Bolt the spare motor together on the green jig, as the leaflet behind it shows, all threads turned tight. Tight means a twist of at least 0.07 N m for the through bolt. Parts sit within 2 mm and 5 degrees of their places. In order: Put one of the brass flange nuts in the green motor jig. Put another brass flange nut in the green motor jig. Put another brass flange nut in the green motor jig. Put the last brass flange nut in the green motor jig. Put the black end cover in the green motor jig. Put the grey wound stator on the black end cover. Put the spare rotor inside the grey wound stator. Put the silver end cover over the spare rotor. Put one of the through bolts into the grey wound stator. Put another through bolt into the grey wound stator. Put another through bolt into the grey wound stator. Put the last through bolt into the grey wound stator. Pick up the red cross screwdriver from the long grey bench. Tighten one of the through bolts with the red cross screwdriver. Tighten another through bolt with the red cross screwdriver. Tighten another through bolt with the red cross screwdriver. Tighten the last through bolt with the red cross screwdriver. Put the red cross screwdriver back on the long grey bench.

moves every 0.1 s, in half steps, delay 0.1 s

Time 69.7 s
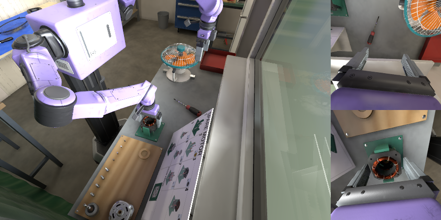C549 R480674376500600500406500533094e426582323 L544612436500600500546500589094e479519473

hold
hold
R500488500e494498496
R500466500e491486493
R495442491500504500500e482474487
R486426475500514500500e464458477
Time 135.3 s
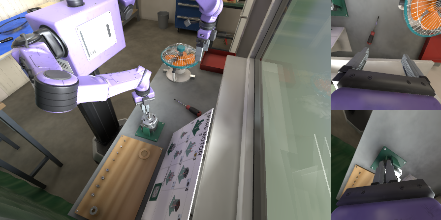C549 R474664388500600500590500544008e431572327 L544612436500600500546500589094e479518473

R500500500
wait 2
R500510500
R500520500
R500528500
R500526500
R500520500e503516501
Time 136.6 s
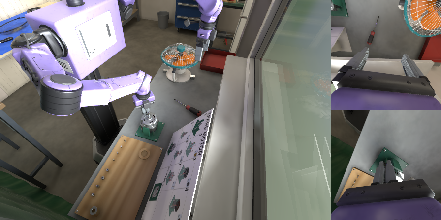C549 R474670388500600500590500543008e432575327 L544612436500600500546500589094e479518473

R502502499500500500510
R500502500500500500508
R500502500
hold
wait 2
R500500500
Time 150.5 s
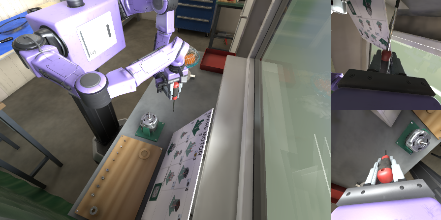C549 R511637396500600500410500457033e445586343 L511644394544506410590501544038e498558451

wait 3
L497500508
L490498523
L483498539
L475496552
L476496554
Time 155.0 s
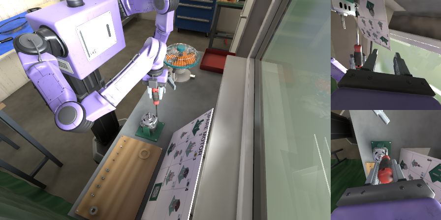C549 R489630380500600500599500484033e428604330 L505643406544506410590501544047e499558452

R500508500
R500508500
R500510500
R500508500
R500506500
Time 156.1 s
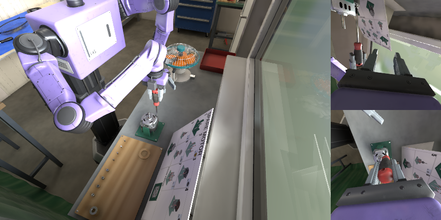C549 R489632380500600500592500461033e427603329 L505643406544506410590501544047e499558452

R499500503498640501500
R499500503498640501500e501456487
R499500503500640500500
R499500503500640500500e500458489
R499500503498640501500
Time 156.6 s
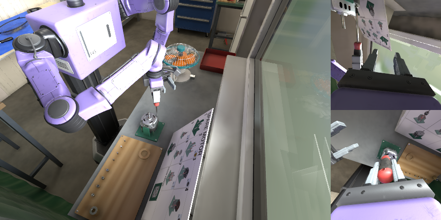C549 R489632380500600500523500403033e427594325 L505643406544506410590501544047e499558452

R501500502500640500500e502456493
R501500502501640502500e503460497
R503500501501640502500
R503500501501640502500e504456499
R503500501500640500500e501456497
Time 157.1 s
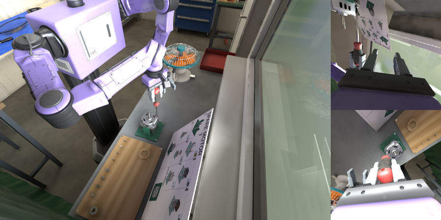C549 R489632381500600500419500441033e427584324 L505643406544506410590501544047e499558452

R503502501498640501500e502464499
R502502499500640500500
R502502499500640500500e501460502
R502502499500640500500
R502502499500640500500e502460506
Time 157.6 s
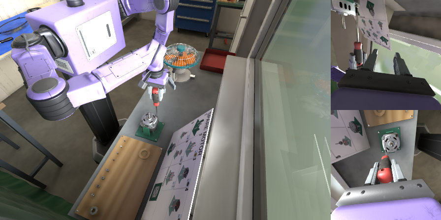C549 R489632381500600500409500541033e428575324 L505643406544506410590501544047e499558452

R501502497500642500500e500462504
R501502497500642500500
R501502497500640500500e498460507
R501502497500640500500
R500502496500640500500e500460511
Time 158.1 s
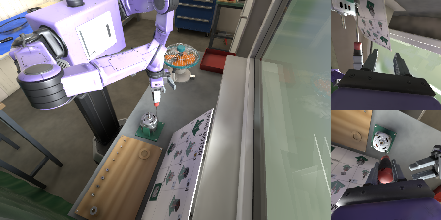C549 R490632380500600500492500600033e428565325 L505643406544506410590501544047e499558452

R499502496500640500500
R499502496500634500500e498462511
R499502498498594501500
R500502500498548501500
hold
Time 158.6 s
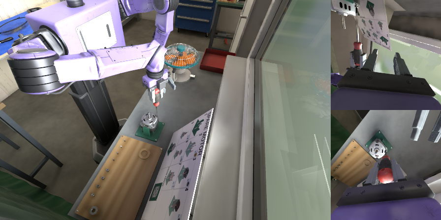C549 R489632380500600500579500561033e427557327 L505643406544506410590501544047e499558452

hold
hold
R499498498500490500500
R499496498500476500500
R502494499500436500500e499518492
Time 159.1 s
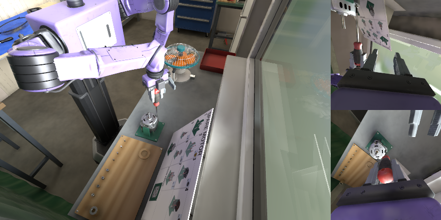C549 R489632380500600500581500558033e427556328 L505643406544506410590501544047e499558452

R501496502500396500500e502534489
R501498502500368500500e501546485
R501500502500358500500
R501500502500354500500e503548490
R501498504500354500500
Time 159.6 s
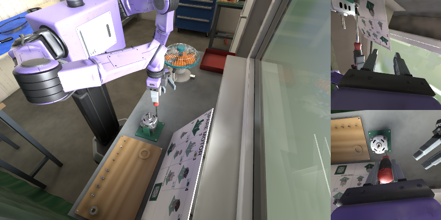C549 R490632380500600500512500599033e428563326 L505643406544506410590501544047e499558452

R500498504500354500500e501550491
R499498503499354498500
R496500501500354500500e500550494
R496500501500354500500
R498500501500354500500e501544497
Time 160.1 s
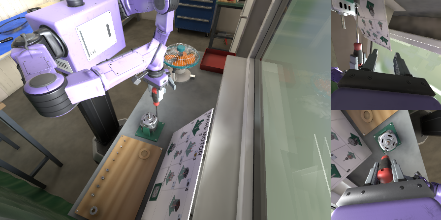C549 R489632381500600500417500555033e428572324 L505643406544506410590501544047e499558452

R498500501500352500500
R498500501500352500500e501548502
R496500501500354500500
R496500500500354500500e496550501
R497500499500354500500
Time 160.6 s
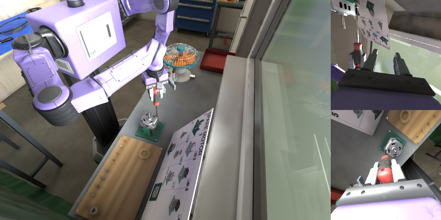C549 R489632381500600500413500450033e428582324 L505643406544506410590501544047e499558452

R497500499500354500500e498552507
R499500498500354500500
R499500498500354500500e497550510
R501498497501354502500
R499500498501354502500e499548513
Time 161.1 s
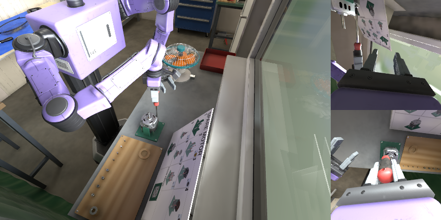C549 R489632380500600499495499400033e427592325 L505643406544506410590501544047e499558452

R499500498500362500500
R500504500502402499500
R502506499500458500500
R500506500500534500500e499498498
R498504501500596500500
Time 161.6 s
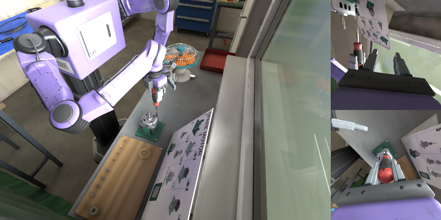C549 R489632380500600500571500430033e427600328 L505643406544506410590501544047e499558452

R498502501498632501500e499462485
R499502503498646501500
R501502502498648501500e502454489
R501502502500650500500
R501502502500648500500e502460493
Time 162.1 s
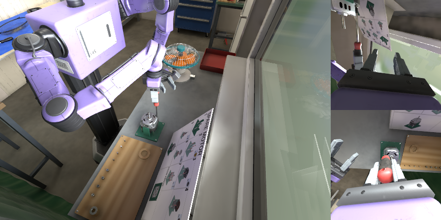C549 R489632381500600500480500402033e427592325 L505643406544506410590501544047e499558452

R501502502500648500500
R503502501500648500500e503456497
R503502501500648500500e500454496
R503502501501648502500e504460500
R502502499500648500500
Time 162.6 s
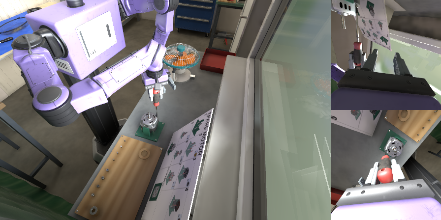C549 R489633381500600500403500475033e428582324 L505643406544506410590501544047e499558452

R504502499500650500500e500458500
R504502499500650500500 L500500500
R504502499500648500500e501460504
R503502497500648500500
R501502497500648500500e500462504
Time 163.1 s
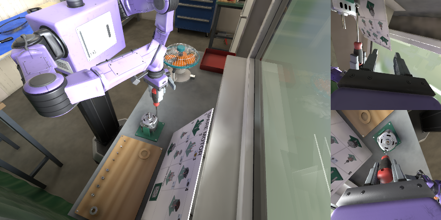C549 R489633381500600500436500577033e428573324 L505643406544506410590501544047e499558452

R501502497500650500500
R501502497500648500500e498458507
R500502496500648500500e500456511
R499502496500648500500
R499502498498640501500e498458511
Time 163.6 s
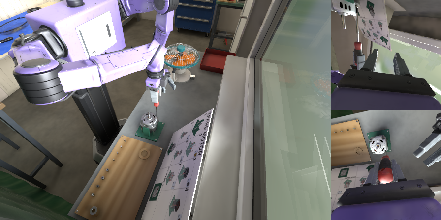C549 R490633380500600500541500591033e428563326 L505643406544506410590501544047e499558452

R499502498498598501500
R499502498498552501500
hold
hold
hold
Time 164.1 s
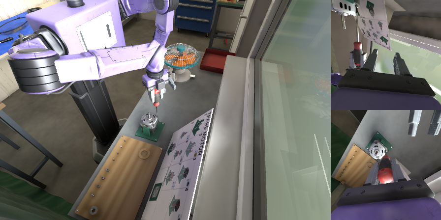C549 R489633380500600500583500555033e427557327 L505643406544506410590501544047e499558452

R500498500500490500500
R500496500500476500500
R503494501500436500500e500516494
R503494501500394500500e503534490
R501498502500366500500
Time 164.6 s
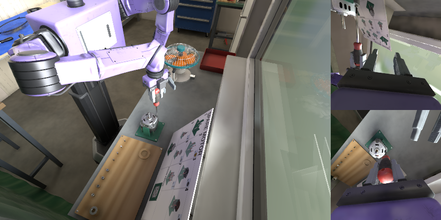C549 R490632380500600500569500572033e427558327 L505643406544506410590501544047e499558452

R501500502500356500500e502548489
R499500503500354500500
R500498504500354500500e501548491
R499498503500354500500
R499500503500354500500e502550495
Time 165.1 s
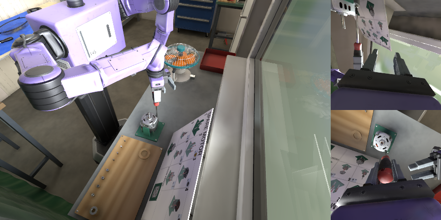C549 R490632381500600500468500595033e428567325 L505643406544506410590501544047e499558452

R499500503500354500500
R499500503500354500500e498546494
R498500501500354500500
R496500501500354500500e500548500
R496500500500354500500
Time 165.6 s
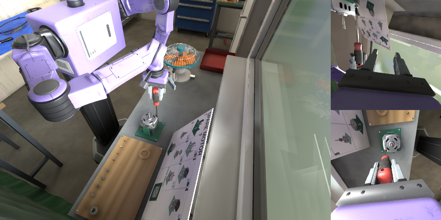C549 R489632381500600500401500514033e428577324 L505643406544506410590501544047e499558452

R496500500502354499500e499550503
R497500499502354499500
R497500499500354500500e498548505
R499500498500354500500
R499500498500354500500e500550511
